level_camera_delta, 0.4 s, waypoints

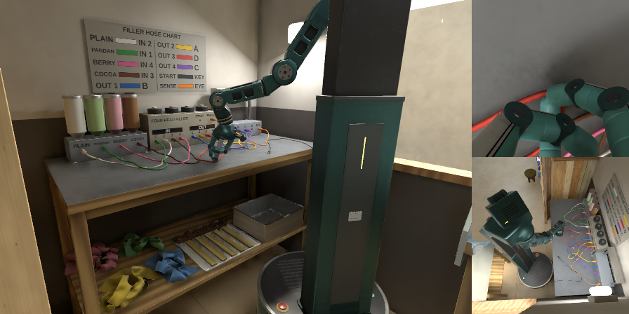R -79 287 1050, -31 94 -14, -85 -34 -41, 11, tips 0 29 106, 5 3 145, -6 3 146. Base. Camera 298, 0 25 97, 100 -1 0

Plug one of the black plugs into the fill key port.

R484501477498511500505t500500500i487492491m514492490 B500500500
